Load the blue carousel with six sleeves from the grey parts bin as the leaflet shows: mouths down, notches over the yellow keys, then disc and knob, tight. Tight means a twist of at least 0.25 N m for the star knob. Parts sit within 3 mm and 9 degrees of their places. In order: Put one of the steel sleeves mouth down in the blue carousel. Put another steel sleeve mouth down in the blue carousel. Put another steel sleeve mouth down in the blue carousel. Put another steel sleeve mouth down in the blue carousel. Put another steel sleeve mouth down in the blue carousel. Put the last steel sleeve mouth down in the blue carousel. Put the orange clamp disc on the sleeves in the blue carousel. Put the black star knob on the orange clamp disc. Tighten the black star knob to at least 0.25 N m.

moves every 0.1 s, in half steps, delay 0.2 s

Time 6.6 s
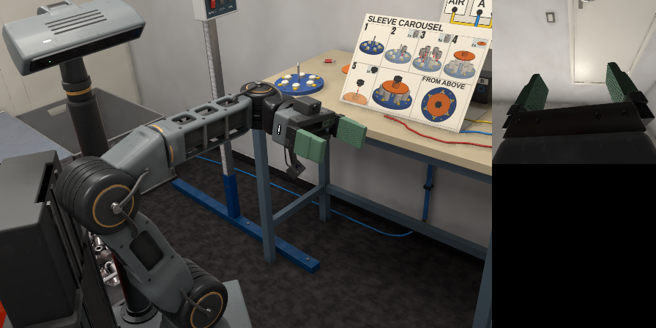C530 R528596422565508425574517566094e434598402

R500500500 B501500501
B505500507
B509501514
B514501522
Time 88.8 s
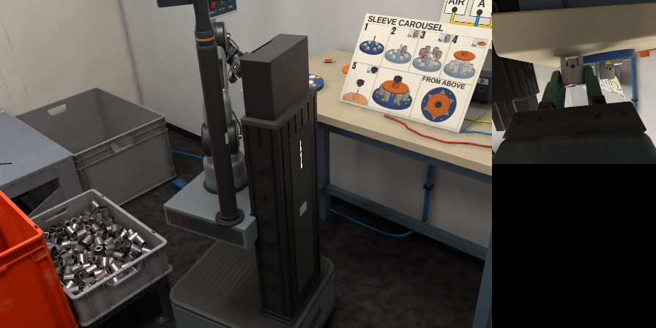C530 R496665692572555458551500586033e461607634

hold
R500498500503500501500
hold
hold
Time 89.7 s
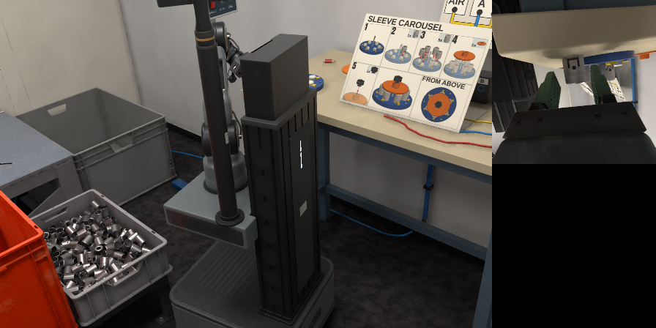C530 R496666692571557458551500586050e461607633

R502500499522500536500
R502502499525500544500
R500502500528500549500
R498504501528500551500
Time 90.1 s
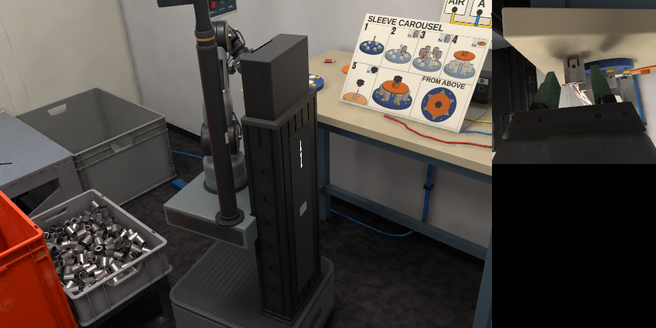C530 R497666692554578468550500586050e463605627

R496506502528500551500
R498506501526500545500
R498506501522502536500
R498504501516502528500
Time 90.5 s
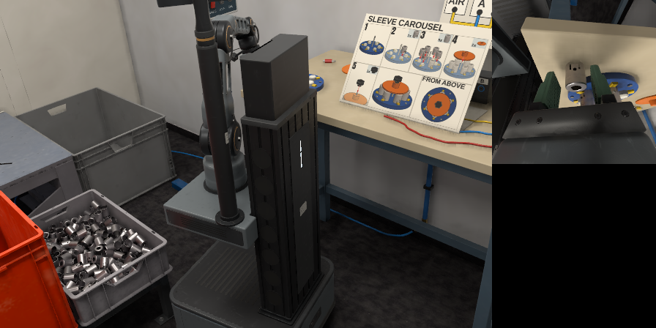C530 R496667692520597488550500587050e465602618

R500504500511500521500
R500502500507500510500
hold
hold
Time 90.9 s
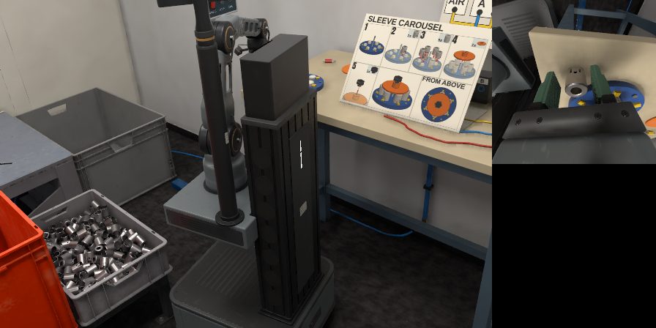C530 R496668692500600500551500586050e466602615

hold
R503500497500482500500
R507500495500462500500
R508500494500446500500
R511500495500432500500
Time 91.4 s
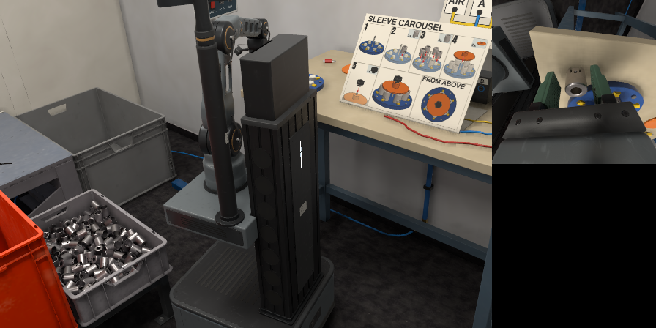C530 R496668692500600500546500589050e466602614

R513500499500430500500
R512502502500434500500
R510502502500446500500
R507500501500462500500
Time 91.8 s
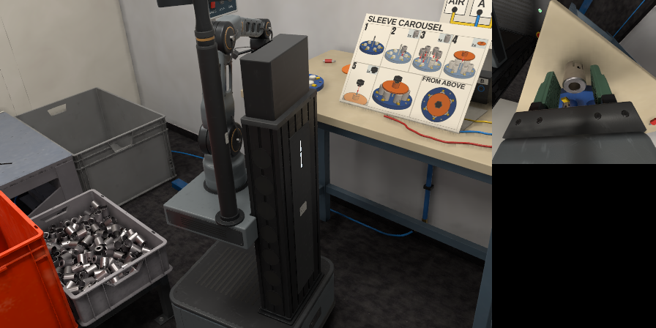C530 R498668691500600500506500600050e466602614

R503498501500480500500
R501500502
hold
R500500500
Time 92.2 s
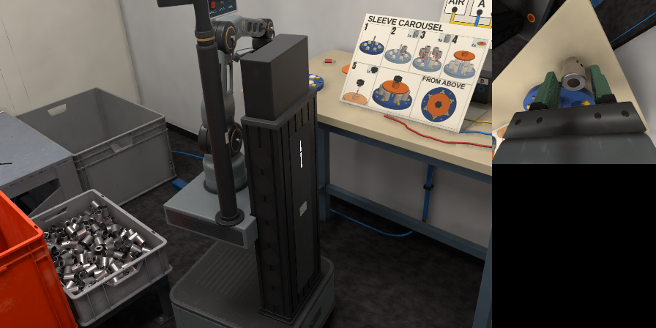C530 R500668691500600500469500595050e467602615

hold
hold
R500500500500516500500
R499500498500534500500
R500500496500550500500
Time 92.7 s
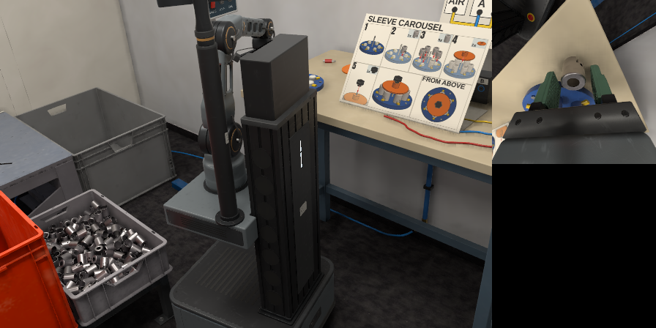C530 R500668691500600500471500596050e467602615

R500500496500562500500
R500500496500574500500
R498500496500582500500
R498500496500586500500
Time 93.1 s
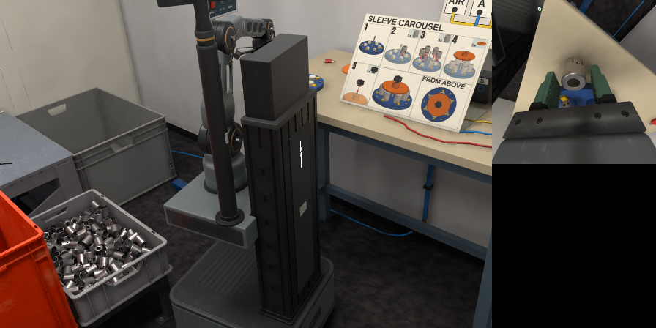C530 R500668690500600500512500599050e467602614

R497500497498588501500
R497500497498588501500
R497500497499588498500
R497500497499588498500
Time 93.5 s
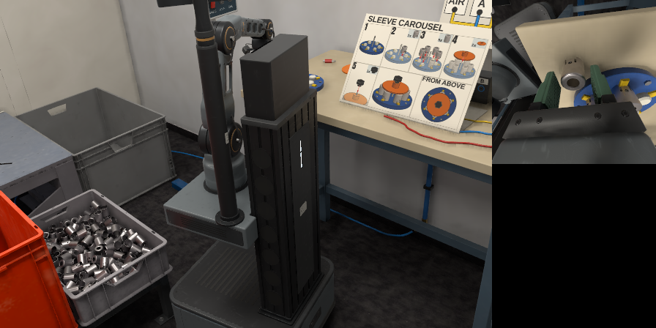C530 R500668690500600500571500570050e466602614

R495500498500584500500
R496500500500574500500
R496500500500562500500
R498500501500548500500
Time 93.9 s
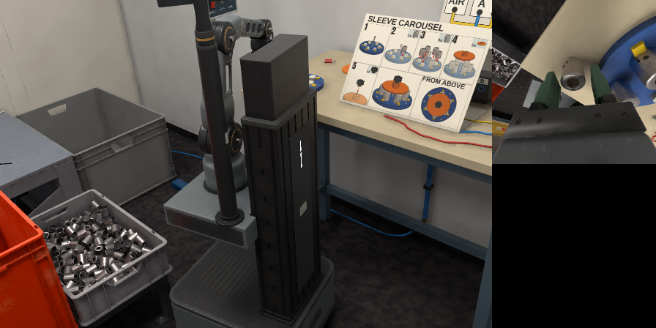C530 R499668689500600500599500512050e466601613

R498500501500534500500
R500500500500518500500
hold
hold
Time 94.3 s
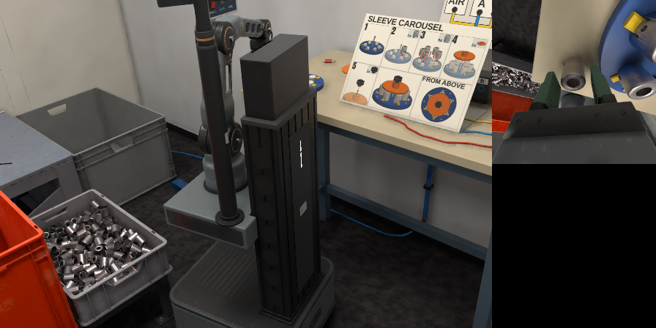C530 R498668689500600500598500479050e466601613

hold
R498500501500516500500
R498500501500536500500
R496500502500554500500
R496498502500570500500
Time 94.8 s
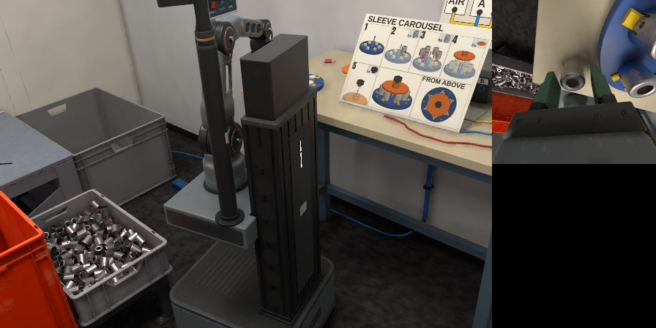C530 R498668689500600500597500477050e466601613

R496498502500582500500
R497500503500590500500
R498500505500594500500
R498500505500596500500
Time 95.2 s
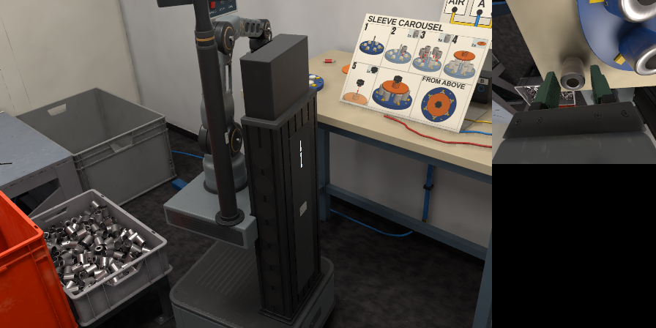C530 R498668689500600500570500429050e466601613

R497500503500594500500
R500500504500594500500
R500500504500596500500
R500500504500592500500
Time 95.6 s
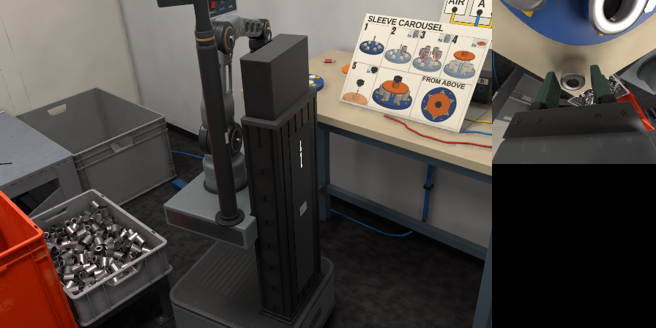C530 R497668690500600500506500400050e466602614

R502500504499582498500
R503500503499570498500
R502498504502554499500
R501498502502538499500
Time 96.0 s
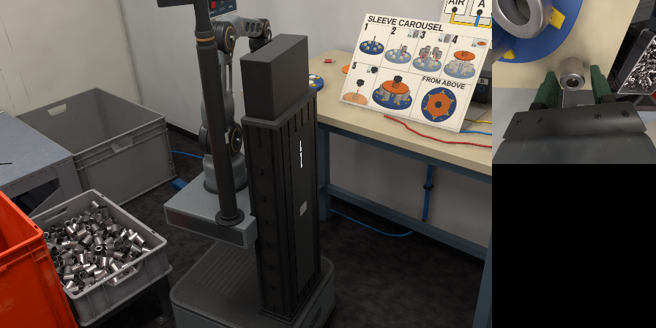C530 R497668691500600499440500420050e466602615

R500500500500520500500
hold
hold
hold
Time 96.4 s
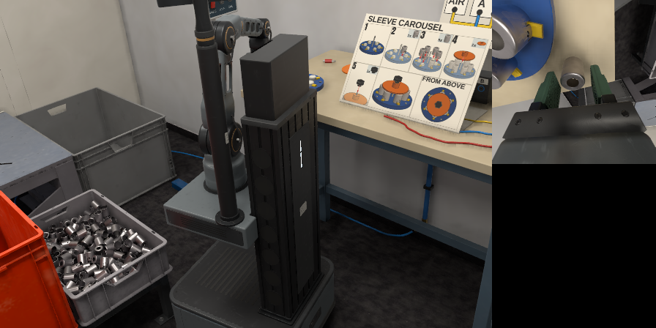C530 R498668692500600500419500442050e466602615

R500500500500492500500
R500500500500484500500
R500500500500482500500
R500500500500482500500
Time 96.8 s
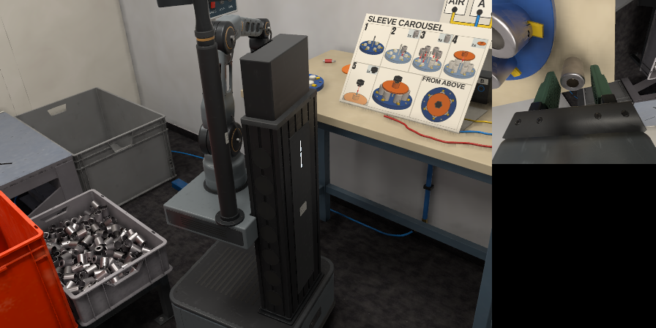C530 R498668692500600500420500440050e466602615

R500500500500480500500
R500500500500480500500
R498500501500482500500
R498500501500484500500
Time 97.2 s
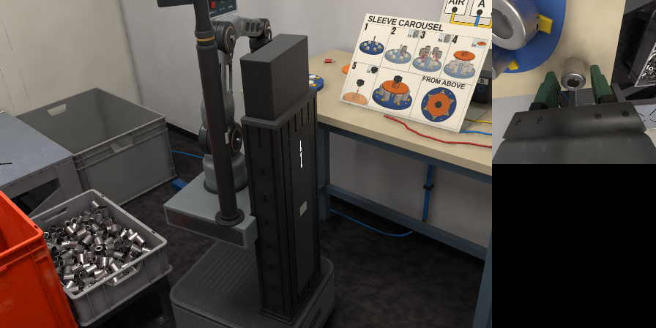C530 R498668692500600500431500427050e466602615

R500500500500490500500
hold
hold
hold
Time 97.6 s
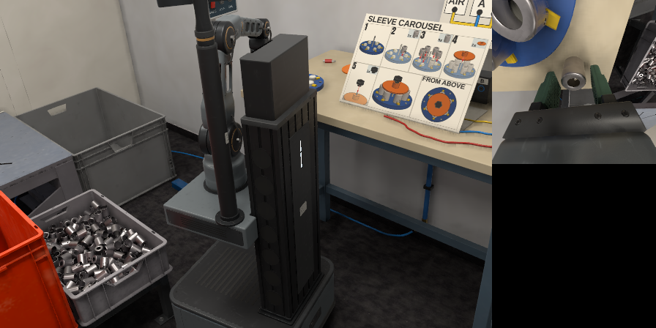C530 R497668692500600500439500421050e466602615

R500500500500500500460
R500500500500500500460
R500500500500500500460
hold
hold
R500500500500500500460
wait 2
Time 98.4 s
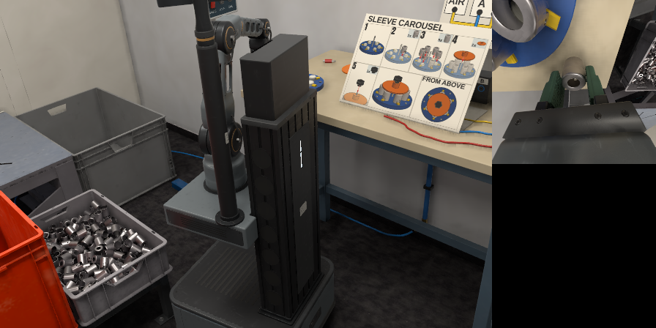C530 R497668692500600500439500421034e466602615

R500490500
R500476500
R503460501500502500500
R506446504502508499500
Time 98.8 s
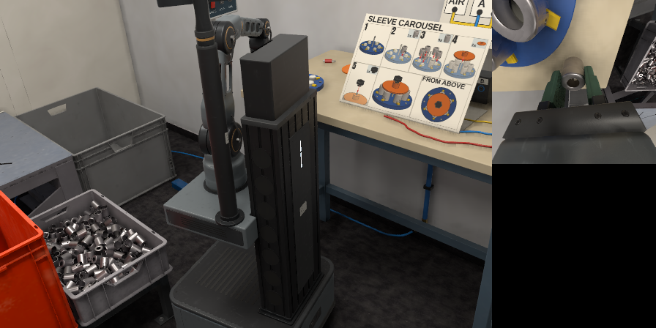C530 R497667692500600500439500421033e466602615

R515438504506518498500
R528434505512530497500
R538434508514542496500
R545434509514550496500
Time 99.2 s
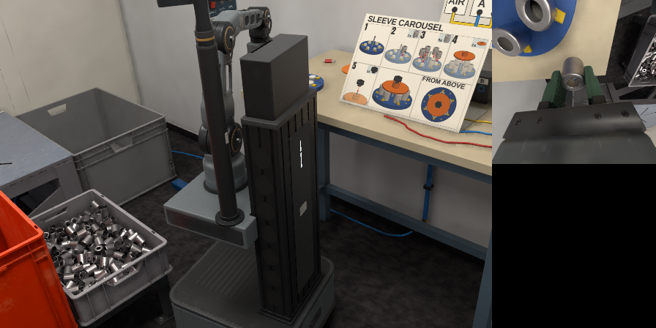C530 R499656692501600502433502426033e466602614

R552444510513554499500
R558454512509556501500
R561474515503556503500
R567496519499558507500
